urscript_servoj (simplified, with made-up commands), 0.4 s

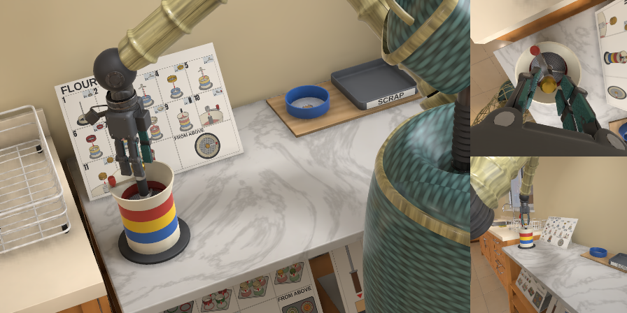R joints 136 8 32 92 -34 -56 23, 782 -26 229, 0 0 -100, 31 -95 0, 40. Torso joints 628. Camera -258 927 1208, 51 -63 -58, -82 -56 -11
servoj([2.3710, 0.1459, 0.5668, 1.6140, -0.5986, -0.9764, 0.3982])
rq_move(165)
set_torso([0.628])

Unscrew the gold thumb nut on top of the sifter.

servoj([2.4476, 0.0038, 0.3935, 1.6156, -0.3298, -0.8974, 1.0832])
